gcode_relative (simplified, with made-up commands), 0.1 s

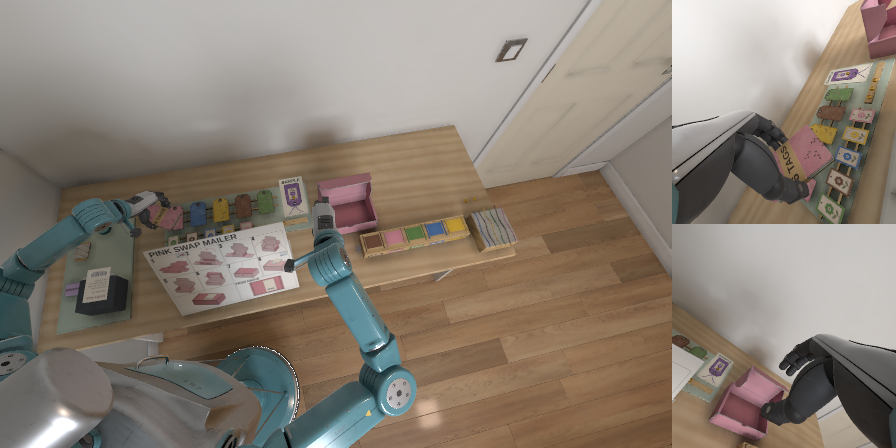R 570 -196 415, 29 10 -95, 89 33 31, 55, tips 15 12 124, 21 82 125, 4 82 126. L 505 331 246, 1 0 -100, -100 -3 -1, 59, tips 15 -8 125, 21 -82 125, 4 -83 125. Base. Camera 257 -316 1151, 40 11 -91, 31 -95 2

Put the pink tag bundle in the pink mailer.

T1 G91 G1 X0.0 Y0.0 Z0.0 A0.0 B0.0 C0.0 S55.9
T2 G91 G1 X6.5 Y-18.5 Z9.6 A0.1 B0.2 C3.6 S44.4
